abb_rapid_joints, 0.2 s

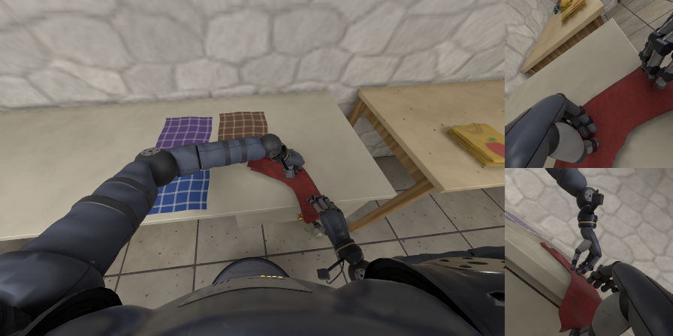R joints 16 72 -98 123 -83 -73 128, 323 -244 804, 69 15 -71, 69 14 71, 75, tips 15 2 125, 21 92 125, 4 92 125, -13 93 122, -28 94 107. L joints 67 0 -92 74 66 -45 4, 482 -194 818, 0 0 -100, -29 96 0, 8, tips 15 -35 124, 21 -58 125, 4 -58 125, -12 -59 122, -28 -61 109. Torso joints 693. Base. Head -5 55. Camera 122 -6 1394, 57 -5 -82, -9 -100 0
T_ROB_R: MoveAbsJ [15.7,71.8,-98.1,123.5,-83.2,-72.9,127.8], vmax, fine, tool0;
T_ROB_R: g_MoveTo 75.4;
T_ROB_R: Set_thumb [14.9,1.8,124.5];
T_ROB_R: Set_index [21.3,92.1,125.1];
T_ROB_R: Set_middle [3.9,92.2,125.1];
T_ROB_R: Set_ring [-12.8,92.6,121.8];
T_ROB_R: Set_little [-28.0,94.2,107.4];
T_ROB_L: MoveAbsJ [67.0,-0.4,-92.1,73.5,65.9,-45.0,3.8], vmax, fine, tool0;
T_ROB_L: g_MoveTo 7.8;
T_ROB_L: Set_thumb [14.7,-35.2,124.4];
T_ROB_L: Set_index [20.6,-57.8,125.3];
T_ROB_L: Set_middle [3.7,-58.2,125.2];
T_ROB_L: Set_ring [-12.3,-58.7,121.6];
T_ROB_L: Set_little [-27.8,-61.1,109.2];
Set_torso [693.2];
Set_base [0.0,0.0,0.0];
Set_head [-5.0,55.0];

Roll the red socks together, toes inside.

T_ROB_R: MoveAbsJ [15.5,71.4,-98.1,122.9,-84.3,-73.7,128.4], vmax, fine, tool0;
T_ROB_R: g_MoveTo 82.9;
T_ROB_R: Set_thumb [14.9,-2.2,124.5];
T_ROB_R: Set_index [21.2,96.3,125.1];
T_ROB_R: Set_middle [3.9,96.2,125.1];
T_ROB_R: Set_ring [-12.8,96.8,121.8];
T_ROB_R: Set_little [-27.9,97.0,106.2];
T_ROB_L: MoveAbsJ [66.9,-0.4,-92.1,73.2,66.1,-44.9,3.5], vmax, fine, tool0;
T_ROB_L: g_MoveTo 8.3;
T_ROB_L: Set_thumb [14.9,-35.0,124.3];
T_ROB_L: Set_index [21.4,-59.0,125.7];
T_ROB_L: Set_middle [4.3,-58.3,125.6];
T_ROB_L: Set_little [-27.8,-61.1,109.3];
